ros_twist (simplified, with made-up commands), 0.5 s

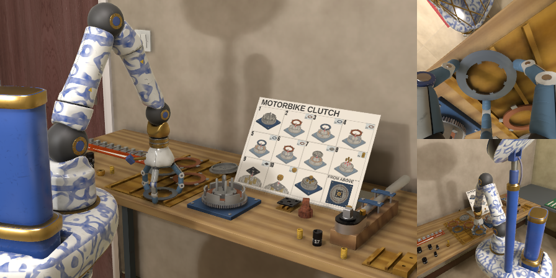R 349 -161 15, 0 0 -100, 100 7 0, 100, tips 0 -58 147, 50 28 147, -50 29 147. Base. Camera -1280 -765 693, 92 25 -28, 26 -96 0

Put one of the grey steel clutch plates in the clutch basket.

twist: {linear: {x: -0.004, y: 0.002, z: 0.001}, angular: {x: 0.00, y: 0.00, z: -0.08}}
gripper: {position: 0.108}
thumb: {thumb_x: 0.000, thumb_y: -0.017, thumb_z: 0.000}
index: {index_x: 0.021, index_y: 0.011, index_z: 0.000}
middle: {middle_x: -0.020, middle_y: 0.012, middle_z: 0.000}
cmd_vel: {linear: {x: 0.000, y: 0.000}, angular: {z: 0.000}}
